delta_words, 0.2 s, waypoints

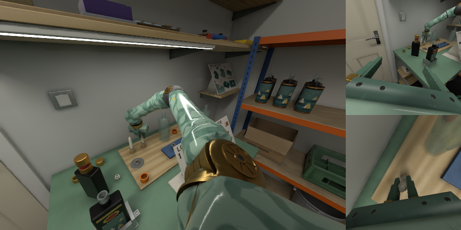R -206 478 627, 4 94 34, 99 0 -11, 17. L -395 291 -199, -17 22 96, 96 25 12, 110. Base. Head -71 27. Camera 577, 0 45 89, 100 0 0

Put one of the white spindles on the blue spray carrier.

R right 4 up 32 near 2 cw 2 tipright 1 close 8 L right 1 near 1 tipaway 0 B500500500
